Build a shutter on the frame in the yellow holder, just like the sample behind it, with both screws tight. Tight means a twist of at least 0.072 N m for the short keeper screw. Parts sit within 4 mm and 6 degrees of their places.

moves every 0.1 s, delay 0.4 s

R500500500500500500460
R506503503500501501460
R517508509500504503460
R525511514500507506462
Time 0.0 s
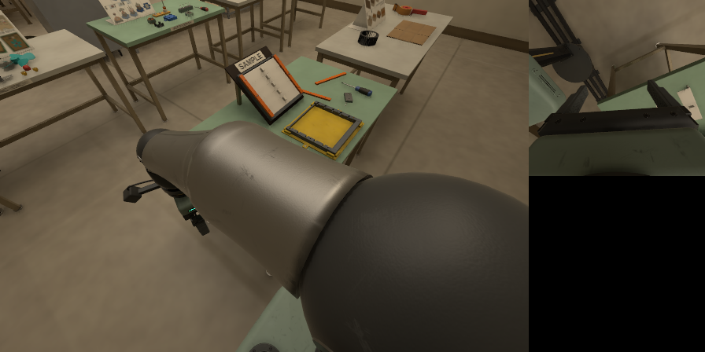C554 R456622310498600500449499586110e516525254

R529513516501510509500
R531515517501512510500
R532515518501513510500
R531515518501513511500
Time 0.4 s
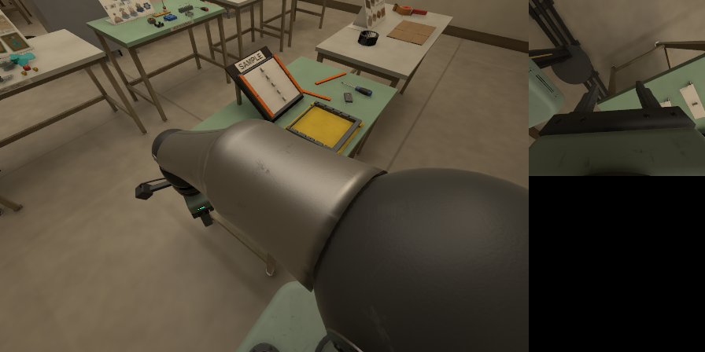C554 R461625313495600501453497588053e518524254

R531514518501513511500
R532514518501513511500
R532514518501513511500
R532514519501513511500
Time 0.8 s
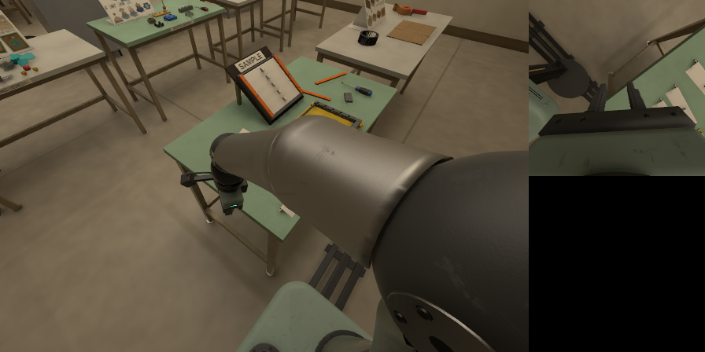C554 R476632322478597505474489596036e527522256

R532514519501513511500
R532515519500513510500
R532514518500513510500
R532514519501513511500
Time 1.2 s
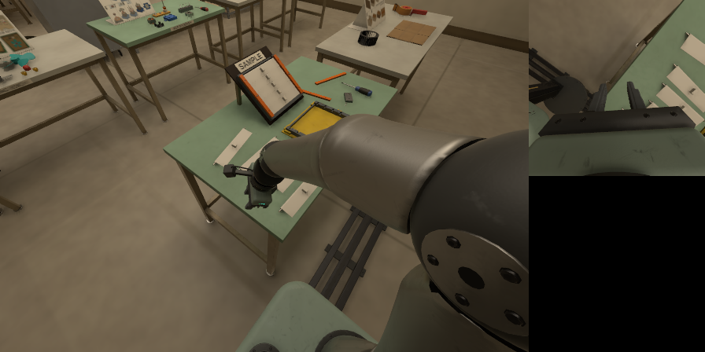C554 R491639330463592512496485599036e534523260

R533514519501513511500
R533514519501513511500e519511521
R533513519501513511500e518512521
R533514519501513511500
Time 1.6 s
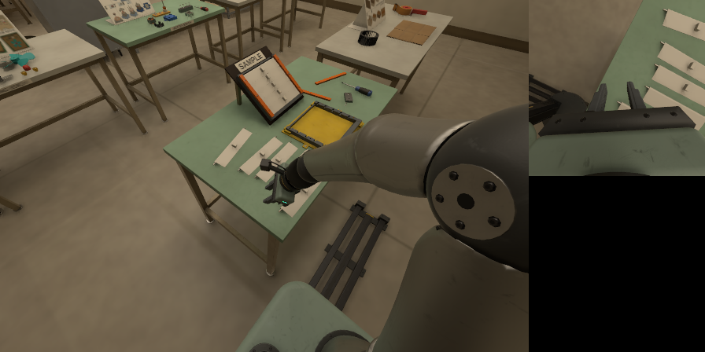C554 R505645339452585522519486597036e542525269

R533514520501513511500
R533513520501513510500
R533513519501513510500
R532513517501512510500
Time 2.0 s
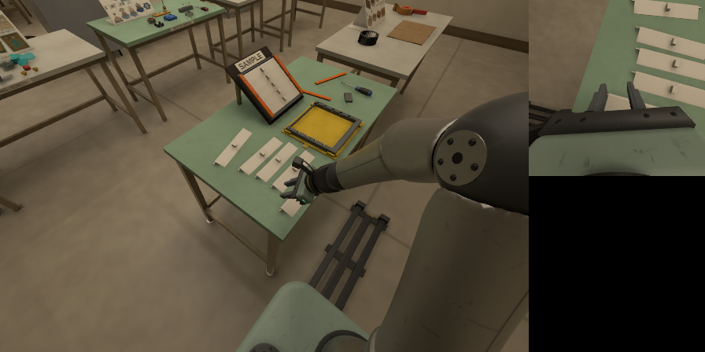C554 R520651347444576533540490591036e551531279

R528513516501511509500
R521512512501508506500
R515511508501504503500
R508508504
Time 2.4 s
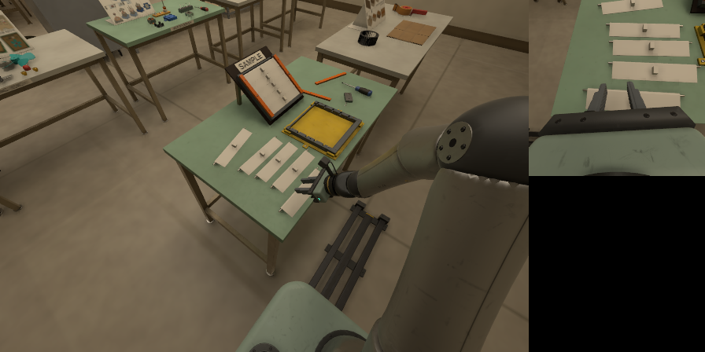C554 R535657356440566545558497581036e561539287

R503504501
R500501500
hold
hold
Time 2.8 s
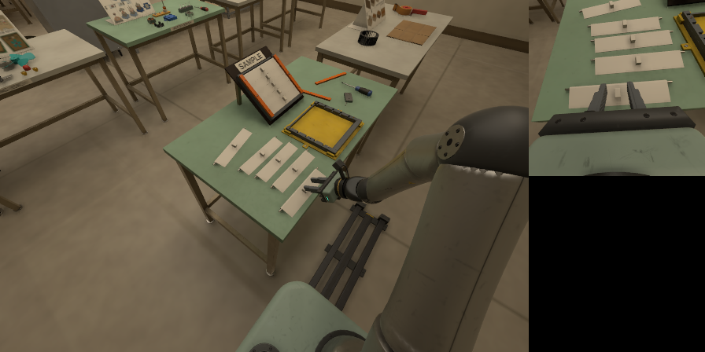C554 R542662360440562551564500577036e567544292

R499501500
R497507500
R495514501499500500500
R494518502
R494518502
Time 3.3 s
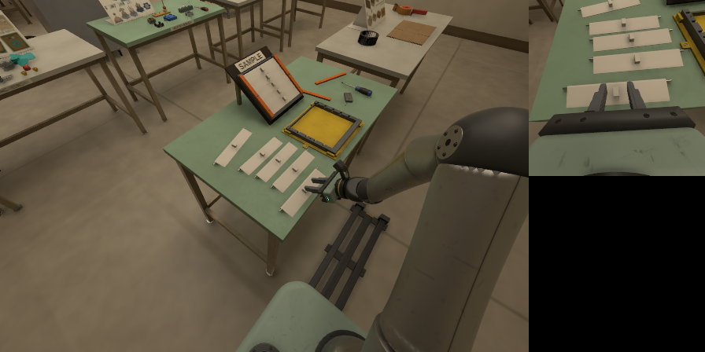C554 R542663360440562551564499577036e567544293

R496515502
R497511502
hold
R499501501
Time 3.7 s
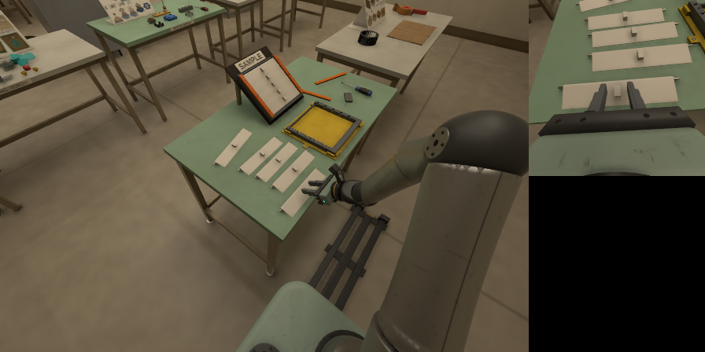C554 R540669360440562550564500577036e567548296

R500500500
hold
R500500500500500501464
hold
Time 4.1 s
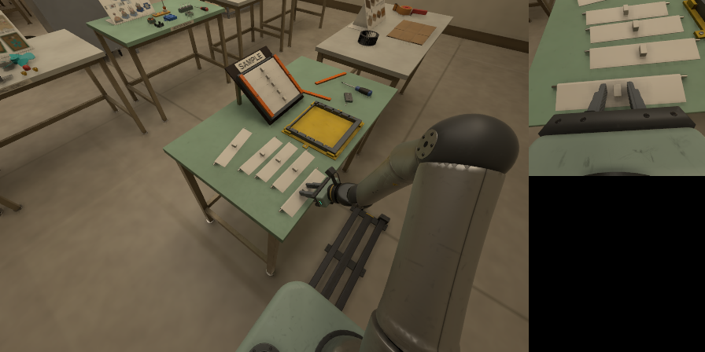C554 R538673361440562550564500577036e568552299

R500500500500500500500
hold
R500498500
R501491500
R501482500
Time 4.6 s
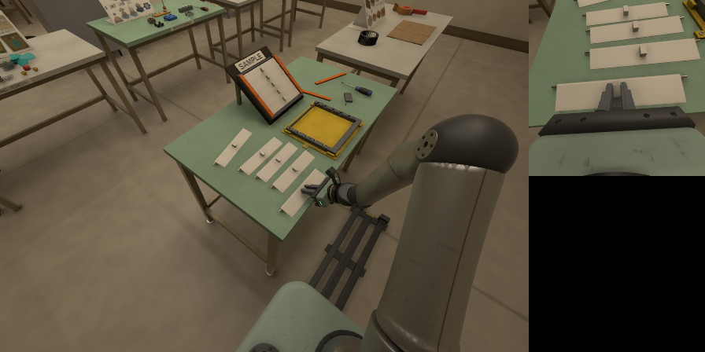C554 R538673361439562550564501577013e568552299

R500475500
R500474500
R500484500
R500495500
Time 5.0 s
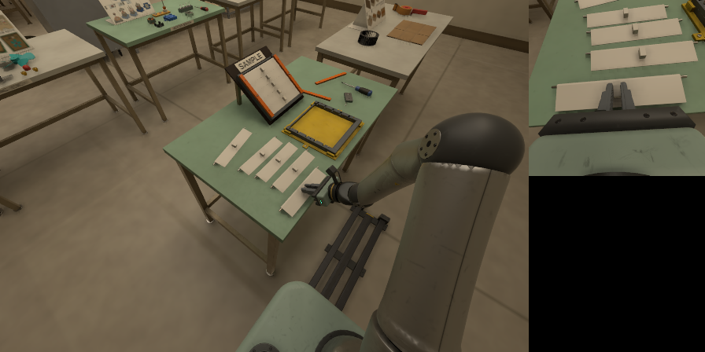C554 R539669361440562550564500577013e567549297

hold
hold
B501500500
B507500500
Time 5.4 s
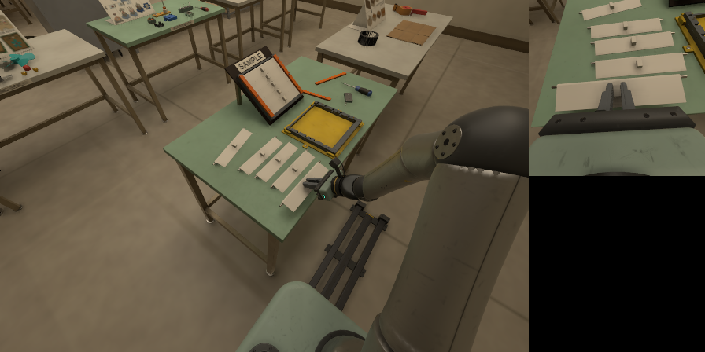C554 R539661361440562550564500577013e566544292

B519500500
B534501500
B545501500
B553500500
B558501500
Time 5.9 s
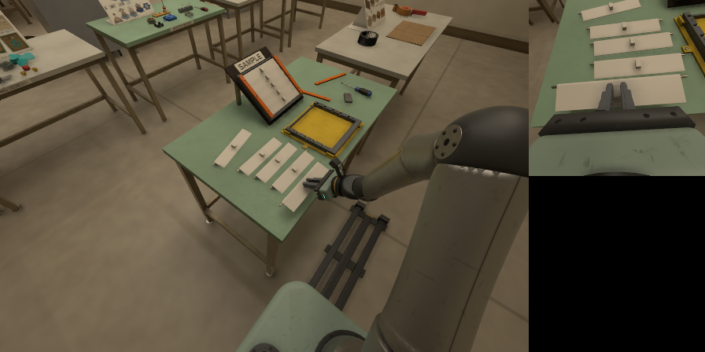C554 R539661361440562550564500577013e566544292

B559502500
B557501500
B551500500
B542501500
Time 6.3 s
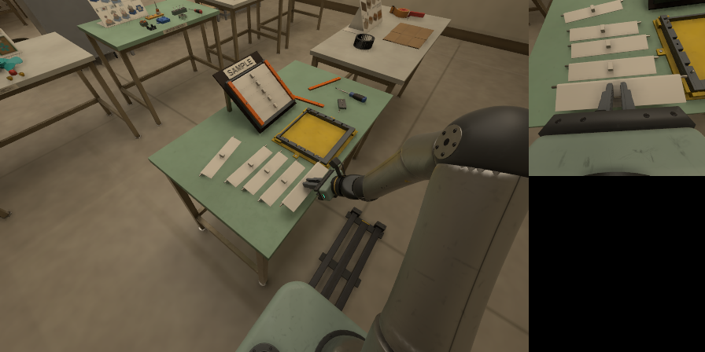C554 R539661361440562550564500577013e564544290

B530501500
B517500500
hold
hold
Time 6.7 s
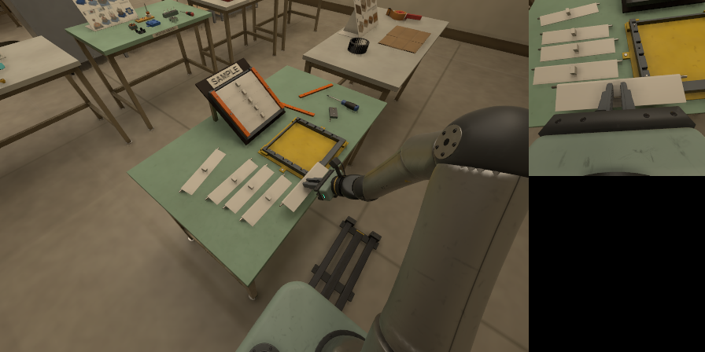C554 R538662361439562550564501577013e566544292

hold
hold
hold
R506499513499500499500
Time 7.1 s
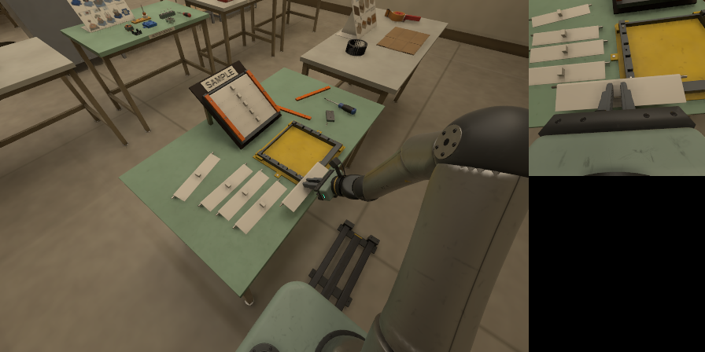C554 R539661361440562550564500577013e566544292

R513498529498500497500
R518498540496499495500
R520498545494499493500
R522498548494500492500
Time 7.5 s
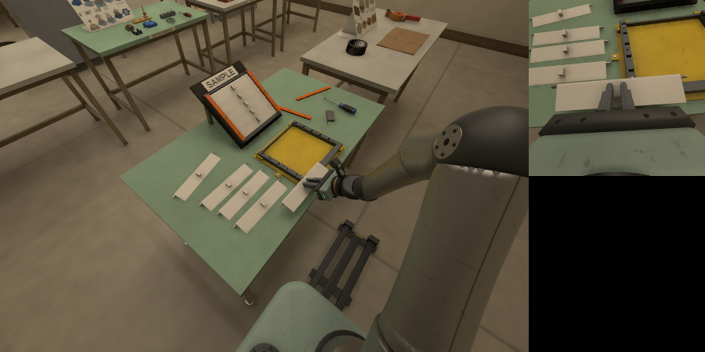C554 R539661362440562550564501577013e566544292

R522498548494500492500
R521499544495500493500e485524522
R518500539496500494500
R512504528497500496500
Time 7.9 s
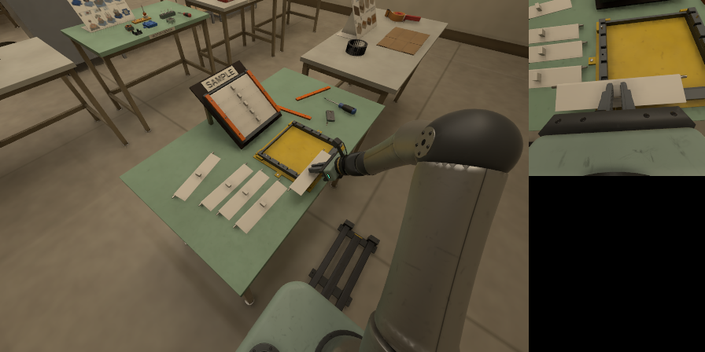C554 R548660383446572543563501578013e563551299

R508508516
R503506507
hold
hold
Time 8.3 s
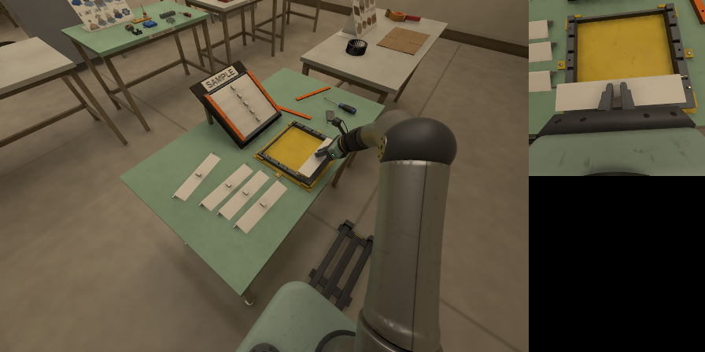C554 R556661399452580537563501578013e559562309

hold
hold
hold
hold
R499500500
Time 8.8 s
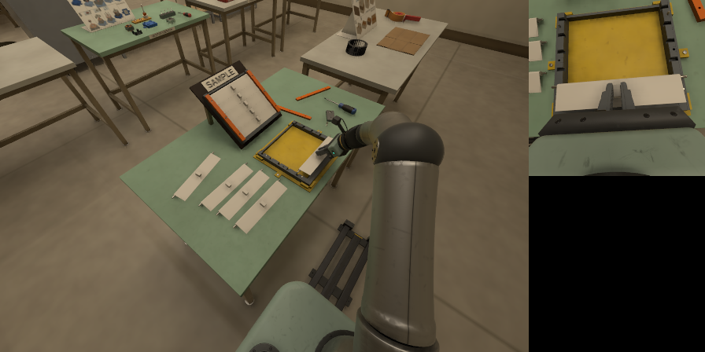C554 R557663401452579538563501578013e559564310

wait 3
R500506499500500499500
R500512499
R499513500
R500510500
hold
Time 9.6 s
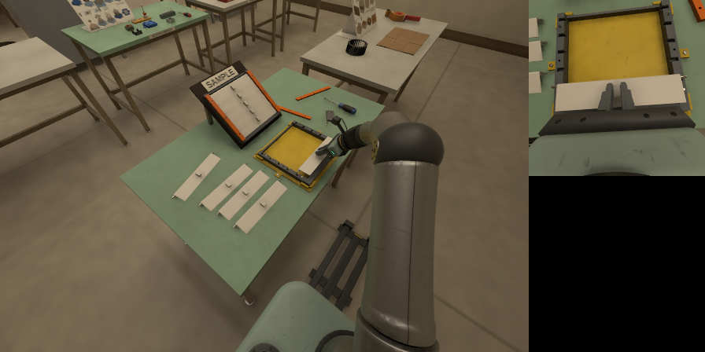C554 R557664401453580538563500578013e559564310

R500501500
hold
hold
R500500500500500500523
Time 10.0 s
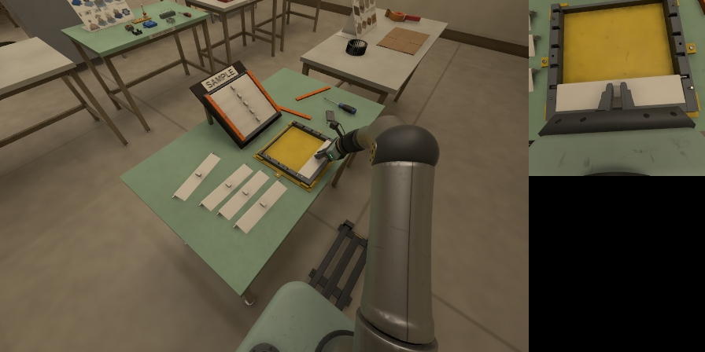C554 R557668401453580538563500578013e559566311

hold
hold
hold
hold
hold
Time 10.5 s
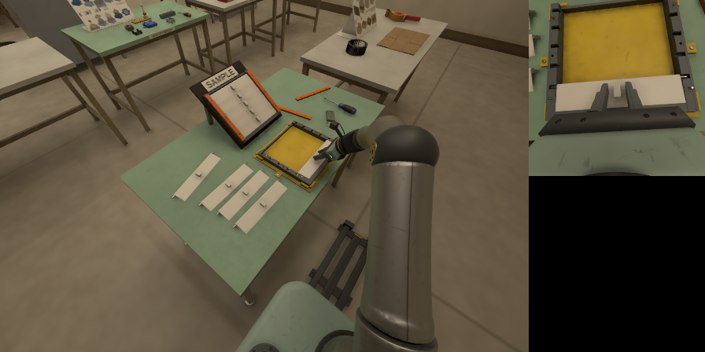C554 R557668401453580538563500578036e559566311

R495490495
R488482488501500501500
R478485478502500503500
R471494470503500504500
R467498466503500504500
R466498465503500504500
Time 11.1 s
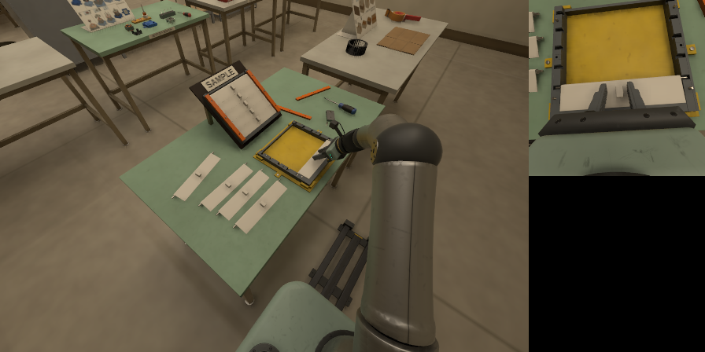C554 R554664399453579538563500578036e558562309

R465499465503500504500e498480484
R465499465503500504500e497483485
R465499465503500504500e498486486
R466499465503500505500e497488488
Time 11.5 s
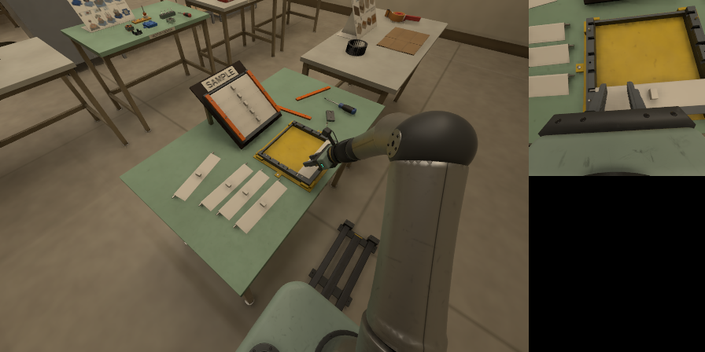C554 R540662384448574542563500578036e559550300

R465499465503500505500
R465499465504500504500
R466499465504500504500
R466499466503500504500
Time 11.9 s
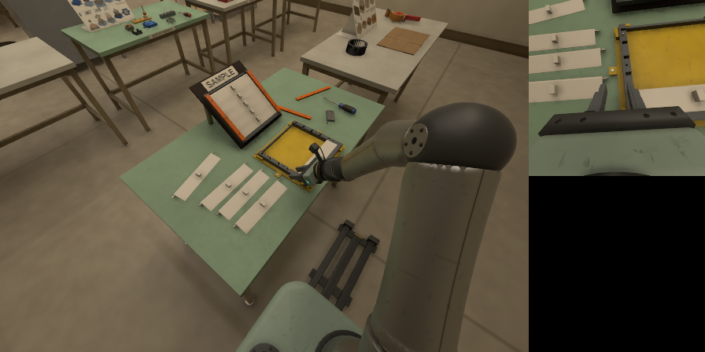C554 R524661368444568546564500577036e557544294

R470499470503500504500
R474500474502500503500
R482504481501500502500
R489506488
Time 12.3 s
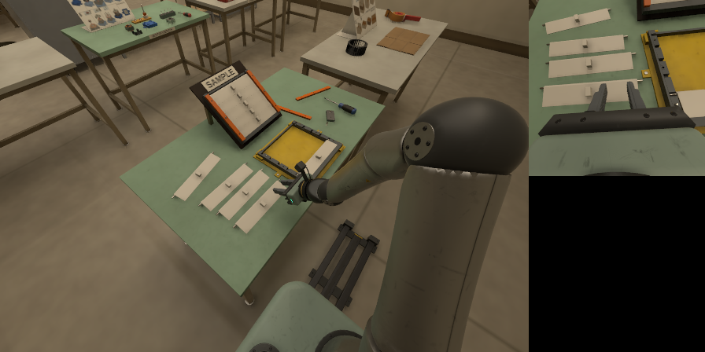C554 R511661354440563550564500577036e554541291

R495505495
hold
R500500500
hold
